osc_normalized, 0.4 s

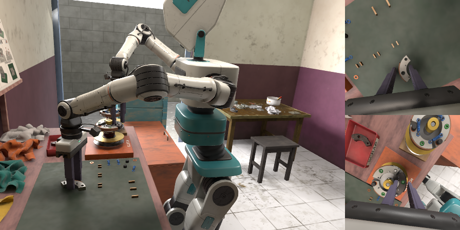R 401 -88 984, 0 0 -100, -89 -46 0, 33. L 543 247 876, 0 0 -100, 27 96 0, 44. Base. Camera 390 1071 1368, -20 -94 -29, -98 19 7

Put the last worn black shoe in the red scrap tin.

[0.000, -0.001, -0.035, 0.000, 0.000, 0.000, 0.49, 0.000, 0.000, 0.000, 0.000, 0.000, 0.000, 0.32, 0.000, 0.000, 0.000]
